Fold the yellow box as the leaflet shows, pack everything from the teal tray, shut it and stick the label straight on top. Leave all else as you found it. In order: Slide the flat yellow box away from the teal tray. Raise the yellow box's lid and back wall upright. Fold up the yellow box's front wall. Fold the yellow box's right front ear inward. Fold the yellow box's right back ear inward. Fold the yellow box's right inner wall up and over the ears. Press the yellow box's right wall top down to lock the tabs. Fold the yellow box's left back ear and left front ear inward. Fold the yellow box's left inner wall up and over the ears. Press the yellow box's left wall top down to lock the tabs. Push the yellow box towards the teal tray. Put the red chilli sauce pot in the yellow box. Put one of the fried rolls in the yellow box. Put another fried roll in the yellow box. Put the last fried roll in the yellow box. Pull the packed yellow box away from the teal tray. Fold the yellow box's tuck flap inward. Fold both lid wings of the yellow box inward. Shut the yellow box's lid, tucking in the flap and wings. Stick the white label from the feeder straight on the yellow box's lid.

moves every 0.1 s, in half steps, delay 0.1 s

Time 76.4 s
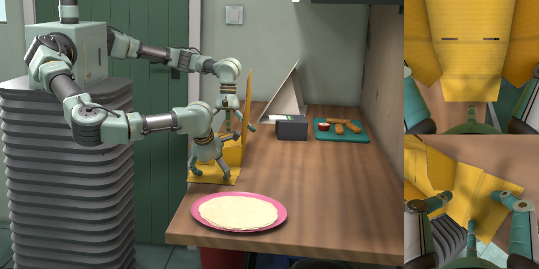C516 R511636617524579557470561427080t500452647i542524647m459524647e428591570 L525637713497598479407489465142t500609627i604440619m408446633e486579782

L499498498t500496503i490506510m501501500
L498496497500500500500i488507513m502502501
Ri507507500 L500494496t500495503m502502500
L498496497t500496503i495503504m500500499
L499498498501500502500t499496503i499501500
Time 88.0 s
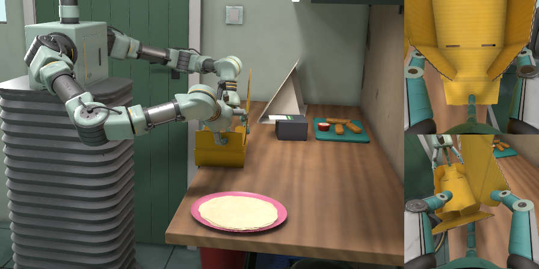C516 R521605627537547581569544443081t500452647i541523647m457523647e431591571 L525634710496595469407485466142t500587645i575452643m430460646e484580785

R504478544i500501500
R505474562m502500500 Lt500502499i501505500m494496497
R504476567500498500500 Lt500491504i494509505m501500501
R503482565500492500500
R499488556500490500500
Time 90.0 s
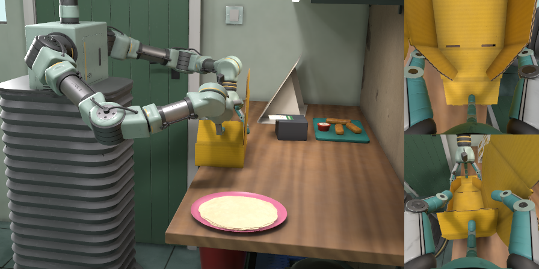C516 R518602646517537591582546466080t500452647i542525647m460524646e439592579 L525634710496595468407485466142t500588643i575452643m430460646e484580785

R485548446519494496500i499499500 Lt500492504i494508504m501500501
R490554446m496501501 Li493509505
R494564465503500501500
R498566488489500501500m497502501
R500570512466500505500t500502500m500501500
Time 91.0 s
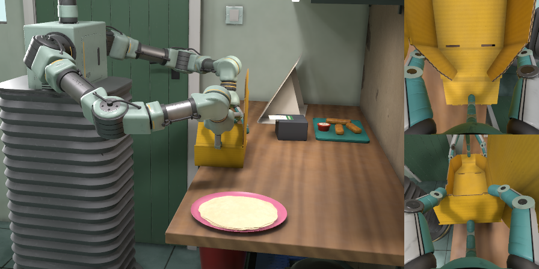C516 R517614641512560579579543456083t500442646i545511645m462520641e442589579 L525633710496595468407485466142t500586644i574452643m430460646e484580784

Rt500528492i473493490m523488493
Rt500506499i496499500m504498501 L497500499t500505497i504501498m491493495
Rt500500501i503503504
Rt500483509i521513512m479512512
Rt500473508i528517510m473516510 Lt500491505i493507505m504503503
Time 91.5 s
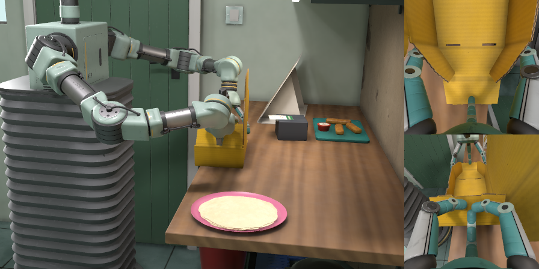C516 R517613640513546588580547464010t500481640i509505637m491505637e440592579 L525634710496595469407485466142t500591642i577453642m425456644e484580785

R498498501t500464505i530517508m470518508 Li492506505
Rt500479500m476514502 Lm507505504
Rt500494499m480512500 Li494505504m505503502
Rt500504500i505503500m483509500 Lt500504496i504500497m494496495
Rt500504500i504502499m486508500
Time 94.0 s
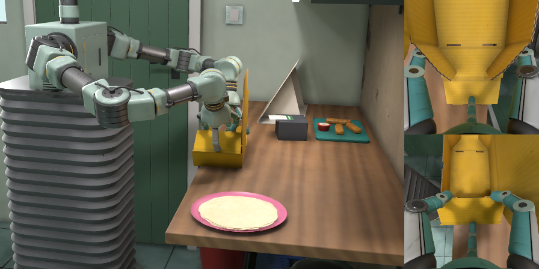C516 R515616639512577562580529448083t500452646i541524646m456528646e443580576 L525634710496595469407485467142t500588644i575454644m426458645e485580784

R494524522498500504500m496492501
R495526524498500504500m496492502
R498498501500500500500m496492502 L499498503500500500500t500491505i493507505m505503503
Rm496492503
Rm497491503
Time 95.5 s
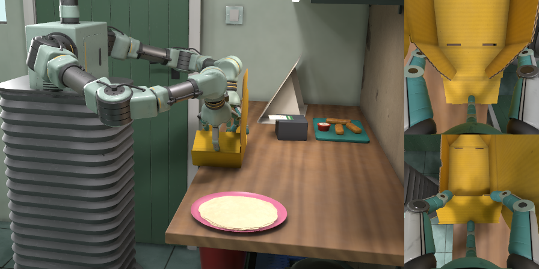C516 R515616640512580559580528446082t500452647i541524646m455523647e444579577 L525634711496595469407485467142t500587644i575455644m428458646e484580785

R497502502m505497499
R494500497507500500500m506497499 L499502498t500491505i493506505m505503504
R489496488514500501500 L498504497
R484494477523502501500m507497499
R481494467528502500500m507496499 L497506499
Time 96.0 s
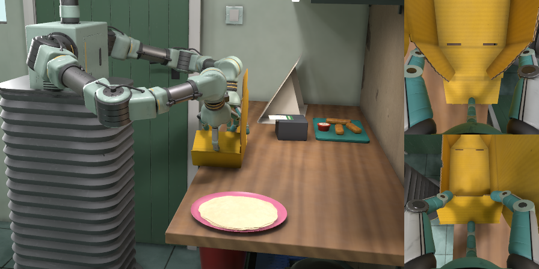C516 R514616639512577562579530447080t500453647i541524646m457524646e443580576 L526634711496595469407485467142t500588644i575455644m423456644e484580785

R483502459530502499500m502500500 Lt500500499i503499497m498499497
R488512454527500499500m498502501 Lt500503497i504499497m497498497
R489524456526500497500m497503501
R491532459528500496500t500499500 Lt500491505i494506505m506504504
R492538474531500494500 L497504499
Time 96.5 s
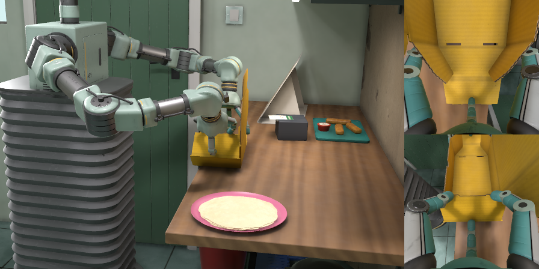C516 R512617632513565575579539453078t500454647i541524646m460523647e436585572 L526634711496595470407485467142t500591641i578454641m424456643e485580784

R496542489535500494500
R500534509531500494500t500499500
R502526529 Lt500504497i504499497m497498497
R506508543508500498500t500499500
R505496550496500500500
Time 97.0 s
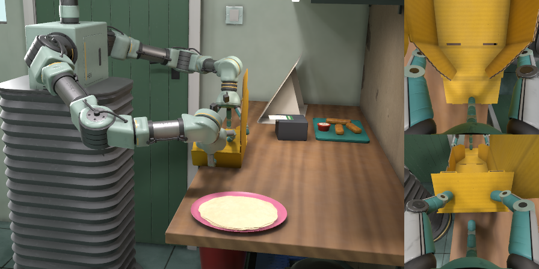C516 R512623631515549586581544461079t500453646i542524646m459524647e433594574 L526634711496595470407485467142t500589643i576455644m424457644e485580784

R507488553483500503500 Lt500491504i493506504m506503504
R507486553477500504500
R506488552472500504500
R505492545475500505500 Lt500500499i503500498m498499498
R503496533 Lt500503497m497498497
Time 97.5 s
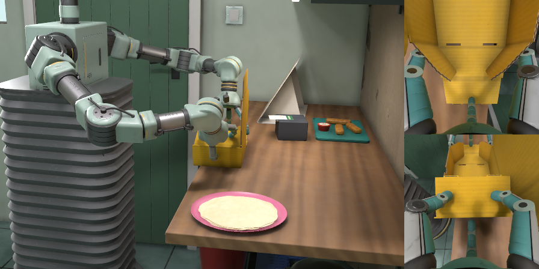C516 R513622641514558580580541456080t500452646i542524646m459524647e436593576 L526634711496595470407486467142t500588644i575455644m424456644e485580784

hold
Lt500491505i493506505m506504504
hold
hold
Lt500503498i503500498m497498498
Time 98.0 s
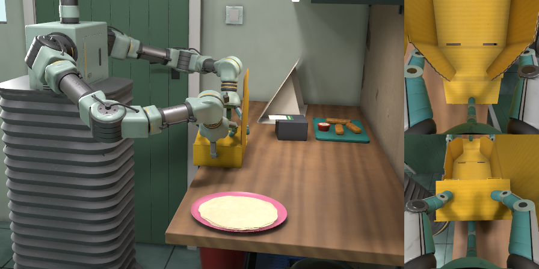C516 R514622644513563577579540454080t500452646i542524646m458524647e439590577 L526634711496595470407486467142t500588644i575455644m424456644e485580784

Rm500499500 Lm497498497
Ri499500501
R498498504496500500500 L497506502t500491505i493506505m506503504
R499500505489500501500 L496506505
R499502510479500503500
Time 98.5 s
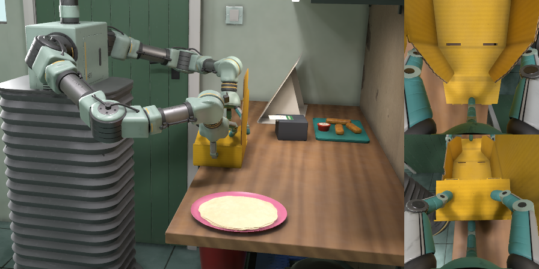C516 R514622644513563576579539454080t500452646i542524647m458524647e439590577 L526634711496595470407486467142t500589643i576454643m424456643e485580784

R502506515471500505500i498500500 Lt500503497i503500497m497498497
R502508520463500507500
R502510520457500509500
R501510518457500509500i499500499 Lt500491505i494506505m505503503
R501508518458500508500
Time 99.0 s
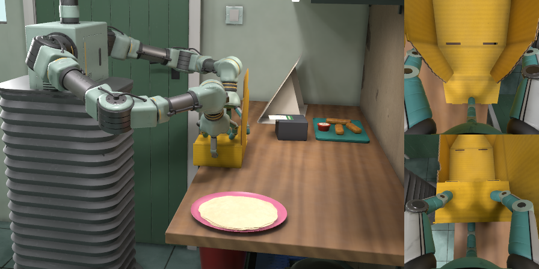C516 R514624646511578561578532446080t500452646i541524647m458524647e444585579 L526634711496595471407486466142t500591641i577454641m425456643e485580784

R501508513466500505500
R500508512475498505500 Lt500498500i500502500m499500499
R500510507484498504500 Lt500505496i504499497m495498497
R499512505
Ri499502501
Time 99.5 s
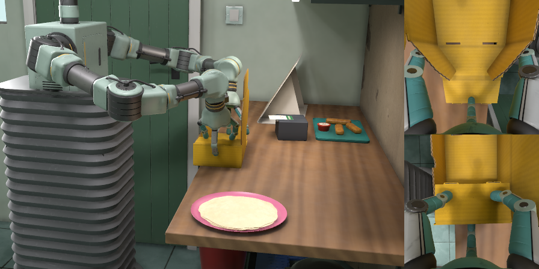C516 R515624647509588546578523441080t500452646i541523645m458524647e450578583 L525634711496595470407486467142t500588643i576454643m426456643e485580784

Ri499502502 Lt500491505i493506505m505504504
Lm505503504
Ri499503502 Li492507505
Lt500496502i497504502m502502501
Ri500503502 Lt500505497i504500497m496498497
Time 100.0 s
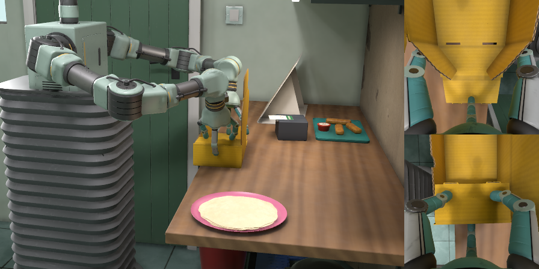C516 R515624647509589545578522441080t500452646i541523646m458524647e450577583 L525634711496595470407486467142t500586644i574455644m426456645e485580784

hold
R498512504502500503500t500501501 L498508504
R497510502506500503500i500504502 L495508507t500491504i494506504m505504503
R496508498515500503500 Lt500490505m505503503
R497506495522498501500
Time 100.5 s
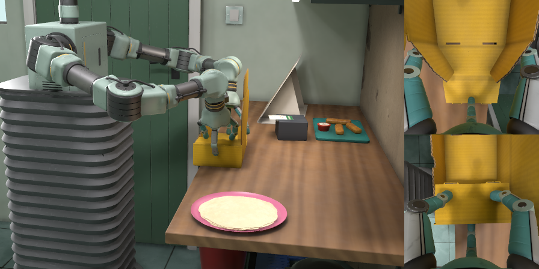C516 R515624647510588547578523441080t500452647i541523647m458524647e450578583 L525634711496595470407486466142t500588643i576454642m426456644e485580784

R498502492527498499500i500504502 L494508506
R497498490529500498500t500500499i500504501 Lm503503502
R498496492526500497500 Lt500507496i505499497m493498496
R498494492521500497500
Lt500504498i502501499m496499498
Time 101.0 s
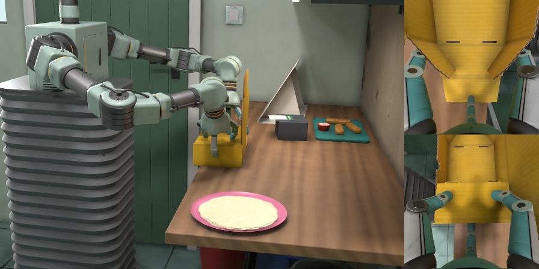C516 R514624646510579561578531446081t500453646i543526648m458524647e445583580 L525634712496596471407486466142t500587644i575455643m428457645e484579785

Ri499501499m500501500 Lt500492504i494505504m503503502
Li493506505m503503503
hold
R498498501i498500499m501500500
Rm501500500
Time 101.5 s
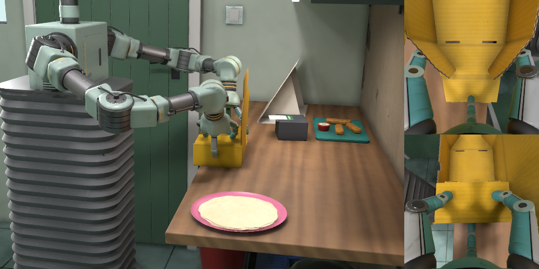C516 R514624645511576564579533448082t500452646i543526647m458524647e444585579 L525634712497596471407486466142t500584645i574456645m428457646e484579785

Ri498499499
hold
Ri498499500 Lt500508495i506499496m493498495
R497498499501500502500i499498500
Lt500502499i499502500m499501499
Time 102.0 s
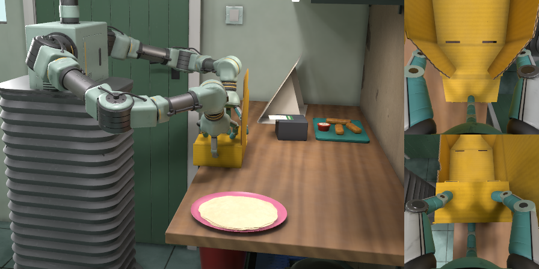C516 R514624645511576564579533448081t500452646i542525646m458524647e444585579 L525634712497596471407486466142t500587644i574455644m428457645e484579785

Lt500492504i494505504m502503502
Ri498499500
Lm503503503
hold
hold
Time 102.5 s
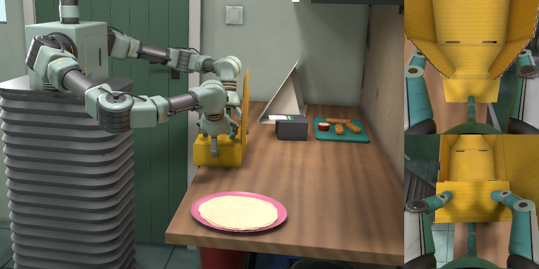C516 R514624645511576565578534448080t500452646i542524646m458524647e443585579 L525634712497595470407486467142t500584645i574456644m428457645e484579785

hold
Li497504502m502503501
Lt500501499i500502500m498501499
Lt500507496i505499497m493498496
Lt500510494i508497495m490496494
Ri498499501 Lt500509495i508497495m489495494
Lt500506496i507498496m488495493
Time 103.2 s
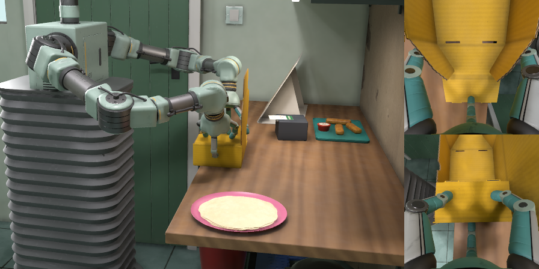C516 R514624645511575565579534448080t500452646i542524646m458524647e443585579 L525634712496596471407486467142t500591641i578453642m427456644e484579785

Lt500504497i505500496m489496493
Lt500502498m492497494
Lm494498496
Li504499498
Lt500493504i494504504m507504504
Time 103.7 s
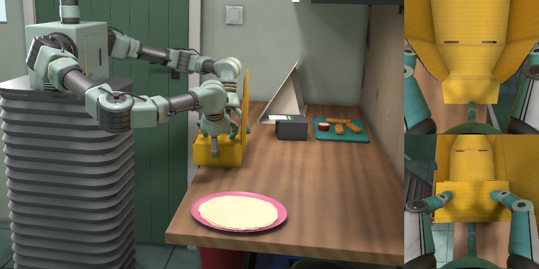C516 R514624645511576565579534448080t500452646i541524647m458524647e443585579 L525635712496595470407485467142t500597637i583452637m416452637e484580786

Ri498500499 Lm508504505
hold
Li496502503
Li496502502m507504504
Ri499500500 Lt500497502i496502503m509505505
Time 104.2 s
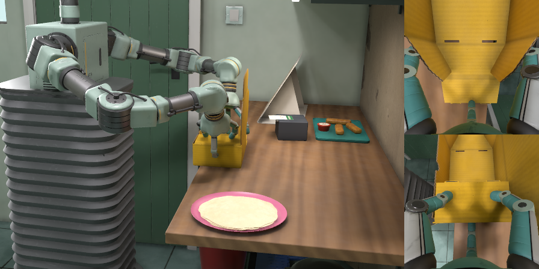C516 R514624645511576565579534448079t500452646i541524646m458524647e443585579 L525635712496595470407485466142t500591640i580454640m419453639e484580786

Lt500496502i494503503m510506505
Lt500495502i494504503m511507506
Lt500494503i493505504m512507507
Ri500501500 Lt500497502i496503503m511506506
Lt499499501i499501501m508504504
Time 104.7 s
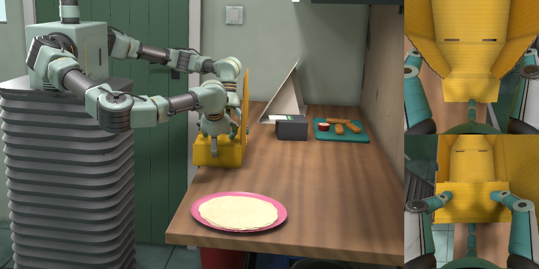C516 R514624645511576565579534448079t500452646i541523646m458524646e443585579 L525635713496595470407486466142t500587643i575456642m421455641e484580786

Lt499501500i501499500m507503504
Rm501499500 Lt499502499i503498498m505502502
R498500504494500501500 L496504498t499503499i504498498m503501502
R499502505488500502500 Lt499501500i502500499m504502502
R498504508479500503500 Li502501500m503501502
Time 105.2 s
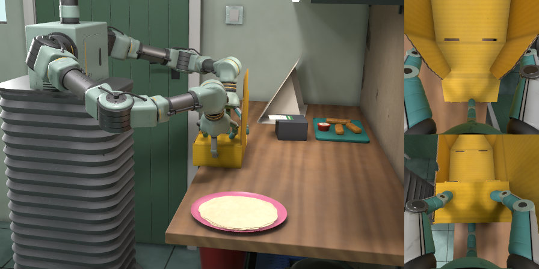C516 R514624645510576564578533448080t500452646i541524646m458525646e444584579 L525635712496595470407486466142t500589642i578454641m421455641e484580786

R500508512471500505500 Li501501500m503501502
R499510514463500507500
R499512514458500508500i500501501e544466537 Lt500501500m502501502
R499512514460500507500 Lm502501501
R500510512465500506500
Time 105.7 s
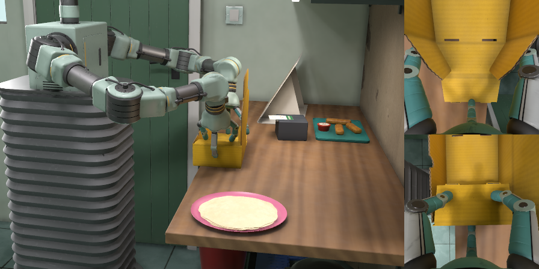C516 R514626647508588547578524442080t500452646i542524646m459524646e449579582 L525635712496595470407486466142t500590642i579454641m421454641e484580786

R500508509473500506500 Li501501500
R499506505481500504500
Lt500499500
R498502501494500501500i498500500
hold
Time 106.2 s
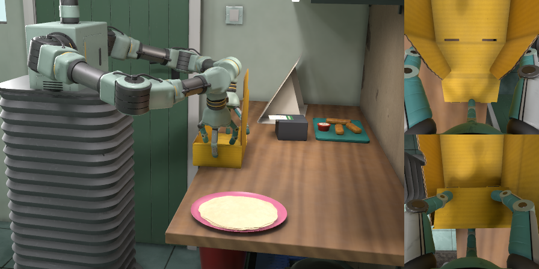C516 R514627648506594533577517438081t500452646i542525647m458524646e454575587 L525635712496595470407486466142t500590642i579454641m421454641e484580786

hold
L497504499
hold
R498500501497500502500i498499500 Lt500497501i496503502m506503503
R500506504486500503500 L496506498t500490504i487509506m515508507
R499512507475500505500 L496508498t500485505i479513508m524513509
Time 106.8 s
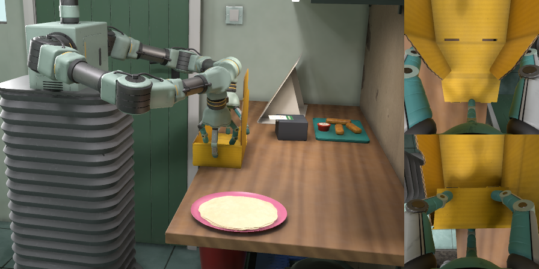C516 R514628648505595531577516438080t500452646i542524647m458524646e454574587 L525635712496595470407486466142t500588643i578454641m421455641e484580786

R499516510467498507500 Lt500486505m526514510
R499516507467500507500t500501500i498499500m502499500 Lt500483505i479513507m528516510
R500516504475500505500t500508500i490495499m511494499 Lt500490503i488508504m523513508
R500516500483500503500t500515498i481489496m522487496 Lt500499501i499501502m514508506
R498516497t500524494i469483490m534481490 L495508491t500507499i508496499m508504504
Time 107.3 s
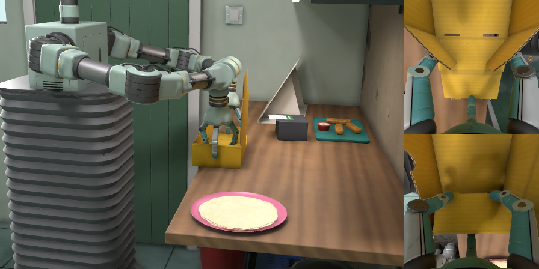C516 R515630648502599512576507436077t500456646i539522646m456525646e460569594 L525635713497596472407487465129t500570649i556467650m428459645e484580786

R496516498495498503500i474486491 Lt500510498i512494497m505502503
R497516499t500493502i508506503m504499501 Lt500509497i512495496m503501502
R496516505498498501500t500488505i517512507m502500503 Lt500507497i510496496m503501501
R496516505498500501500i522515508 Lt500505498i508497497m503501502
R497516499496500500500t500499501m506497501 Lt500506498m502500501
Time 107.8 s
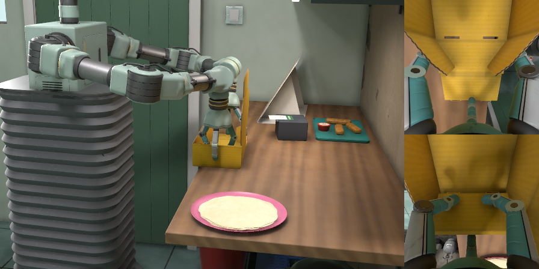C516 R514633647501600508577505436060t500464646i531516646m464521647e461569596 L525635712497596472407487466142t500582646i569458646m424457643e484580785

R497512495i505506502m508495500 Lt500495502i498503502m508504504
R497510495t500504500i496500500m502499500 Lt500494502i497503502
R499508494i495497499m500500499
R499508494500500500500t500505500i489493498 Lm507503504
R498508492t500503499i494496498m507496498 Li499502501
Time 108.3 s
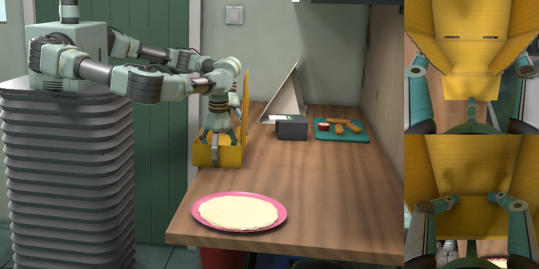C516 R514636646500600506577504436062t500465647i536521648m465521647e461570596 L525635712497596471407487466142t500580647i571458646m424457644e484580785

R498506492t500515495i480489493m522487493
Rt500526489i469483484m535479484 Lt500499500i499501501
Rt500529487i466481480m537478479 Lm506503503
R498498504500500500500t500516492i479489488m531482483
R500496507t500507499i493499499m525485488
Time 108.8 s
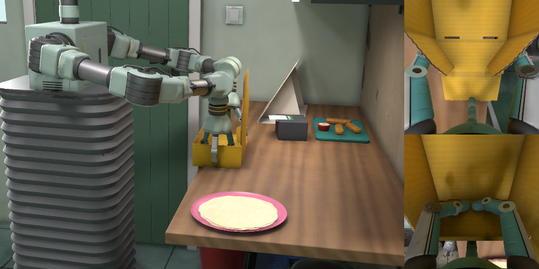C516 R514637644500600506576504436018t500487639i509501635m476515644e460571595 L525635712497596472407487466142t500579647i570458647m424457644e484579785

Rt500499503i505509508m517488494
R500496507t500495504i510512510m512491497 Lt500509496i506498496m500499499
Rt500493504i513513509m508493498 Lt500503499i500502500m507503503
Rt500498501i501504501m514490494 Lt500508497i506498497m500499499
R499500505t500510495i484490489m525485487 Lt500495502i498503502m508504504
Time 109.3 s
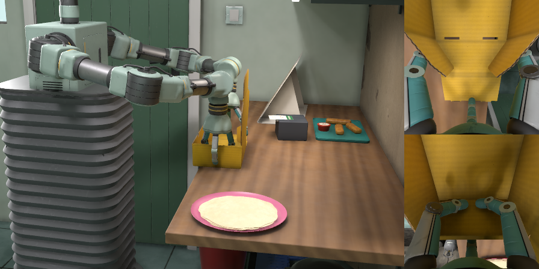C516 R514637644500600505576503435028t500483643i517510644m475515646e460571595 L525635712497596472407487466142t500584645i572457645m423456643e484580785

R498500501t500520487i475486482m534480478
R499500498t500519488i479490486
R501500495t500520488i486498494m537477475
R502500496t500514493i487496494m533478477
R501500495i486496493
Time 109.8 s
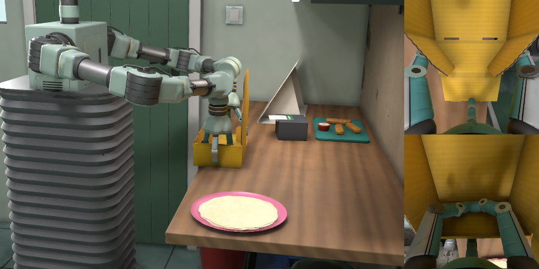C516 R514637643500600505576503435010t500491639i507500636m481512644e460571595 L525635713497596471407486466142t500581646i572458646m423456643e484580785

hold
Rt500515491m530480477
Rm529480478 Lt500498501
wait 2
R500506500
R500514500
R500520500
R500524500
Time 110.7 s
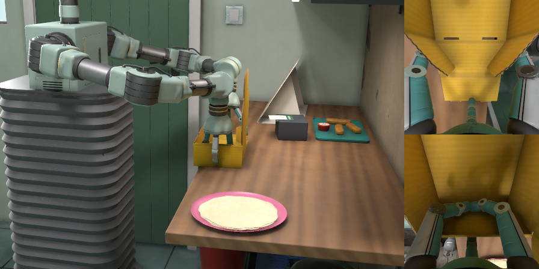C516 R514637643500600506576504435008t500491640i506499637m482511645e460571595 L525635713497596471407486466142t500581646i572458646m423456643e484580785

R500524500
Rt500514492m531482478
hold
hold
R500512500t500507496i493498496m517490491
R498504501t500499500i499500500m500500501
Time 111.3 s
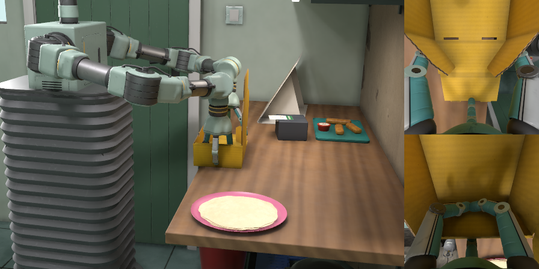C516 R514638643501600505576503435008t500491640i506499636m482511644e460571595 L525635713497596471407487466142t500580646i572457646m423455643e484580785

R498502501i501501500m499500500
Rt500498500i502501500m499501500
R497502499
R496498498
R496498498
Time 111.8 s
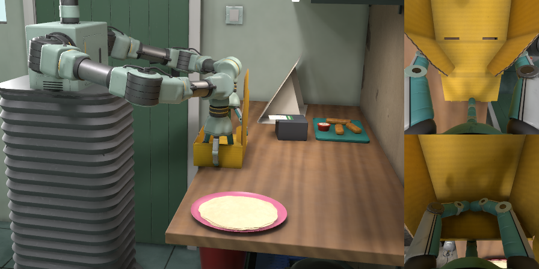C516 R514638643500600505577503436013t500488641i508500637m480512645e460571595 L525635713497596471407486466142t500580646i572458646m423456643e484580785

hold
hold
R499504498
R496510498
R497510495t500501500
R496508493t500488506i509510510m497501502
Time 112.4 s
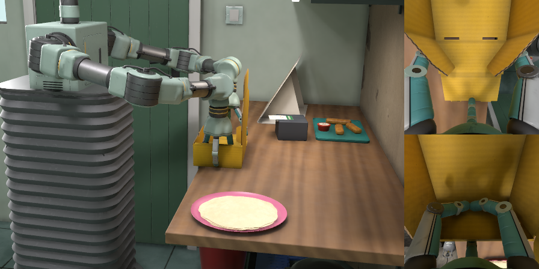C516 R514639643500600506577504436013t500488640i508500637m480512645e460571595 L525635713497596471407486466142t500580646i572458646m423456643e484580785

R497504490i508510510
R496502489
R497496490i500503503
Ri496501501m499501500
R499496494
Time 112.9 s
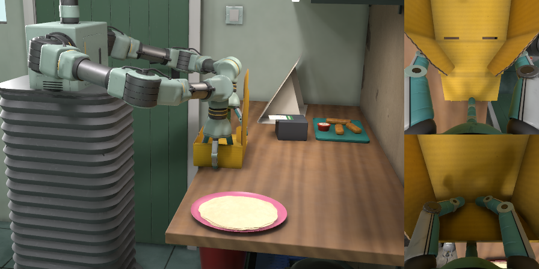C516 R514639641500600506577504436030t500476646i517507647m477513647e459572594 L525635713497596471407487466142t500580646i572458646m423456643e484580785

Ri494500500
Ri493499499
Ri493499499 Lt500507497i504498497m500499500
Ri492499499 Lt500503499
Ri492499499 Lt500503498i499501500m506503503
